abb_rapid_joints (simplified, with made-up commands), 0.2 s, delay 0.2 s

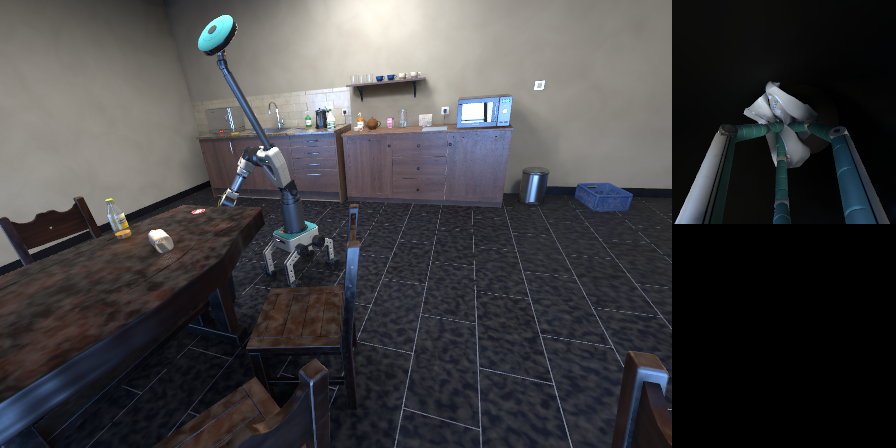R joints 55 19 -64 35 -134 34 21, 649 -182 138, 26 1 -96, -96 -4 -26, 4, tips 0 -6 198, 6 8 199, -8 0 198. Torso joints 101. Base. Camera 1258 1804 1375, -62 -67 -41, -70 71 -9
MoveAbsJ [54.5,18.8,-63.8,35.2,-134.1,34.4,20.5], v10, fine, tool0;
g_MoveTo 3.6;
Set_thumb [0.0,-6.1,198.2];
Set_index [6.1,8.4,199.1];
Set_middle [-8.2,-0.4,197.7];
Set_torso [100.6];
Set_base [0.0,0.0,0.0];

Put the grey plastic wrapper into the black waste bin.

MoveAbsJ [54.7,14.3,-61.8,24.8,-130.2,29.7,12.8], v300, fine, tool0;
g_MoveTo 35.7;
Set_thumb [0.0,-32.0,200.2];
Set_index [28.2,16.4,200.2];
Set_middle [-28.1,15.7,199.8];
Set_base [0.0,-0.2,0.0];
